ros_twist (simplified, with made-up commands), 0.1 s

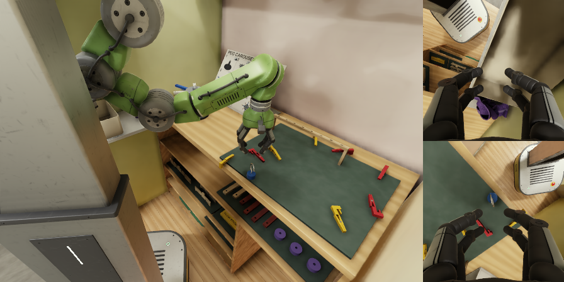R 88 -503 128, 1 0 -100, 13 99 0, 37, tips 18 -26 147, 18 26 147, -18 26 147, -18 -26 146. L 364 140 156, 10 -6 -99, 56 83 0, 38, tips 18 27 147, 18 -27 147, -18 -27 147, -18 27 147. Base. Camera -445 -316 558, 80 -7 -60, -8 -100 0

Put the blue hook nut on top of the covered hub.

right_twist: {linear: {x: -0.051, y: 0.007, z: -0.077}, angular: {x: -0.02, y: -0.01, z: -0.08}}
right_gripper: {position: 0.037}
right_thumb: {thumb_x: 0.000, thumb_y: 0.000, thumb_z: 0.000}
right_index: {index_x: 0.000, index_y: 0.000, index_z: 0.000}
right_middle: {middle_x: 0.000, middle_y: 0.000, middle_z: 0.000}
right_ring: {ring_x: 0.000, ring_y: 0.000, ring_z: 0.000}
left_twist: {linear: {x: 0.000, y: 0.000, z: 0.000}, angular: {x: 0.00, y: 0.00, z: 0.00}}
left_gripper: {position: 0.038}
left_thumb: {thumb_x: 0.000, thumb_y: 0.000, thumb_z: 0.000}
left_index: {index_x: 0.000, index_y: 0.000, index_z: 0.000}
left_middle: {middle_x: 0.000, middle_y: 0.000, middle_z: 0.000}
left_ring: {ring_x: 0.000, ring_y: 0.000, ring_z: 0.000}
cmd_vel: {linear: {x: 0.000, y: 0.000}, angular: {z: 0.00}}
